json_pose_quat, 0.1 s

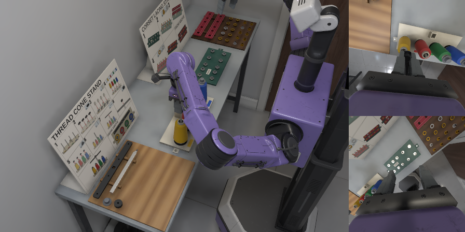R 445 -359 311, 15 -9 -98, -49 -87 0, 64. L 448 173 192, 1 1 -100, 1 -100 -1, 16. Base. Camera 124 988 1131, 26 -61 -75, -92 -39 0
{"right": {"position": [0.445, -0.359, 0.311], "rotation": [0.023, 0.963, -0.254, 0.084], "gripper": 0.064}, "left": {"position": [0.448, 0.173, 0.192], "rotation": [0.003, -1.000, -0.007, -0.004], "gripper": 0.016}, "base": [0.000, 0.000, 0.000]}

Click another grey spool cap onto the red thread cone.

{"right": {"position": [0.445, -0.360, 0.311], "rotation": [0.022, 0.963, -0.254, 0.083]}, "left": {"position": [0.441, 0.113, 0.211], "rotation": [-0.001, -1.000, -0.006, -0.004], "gripper": 0.010}}
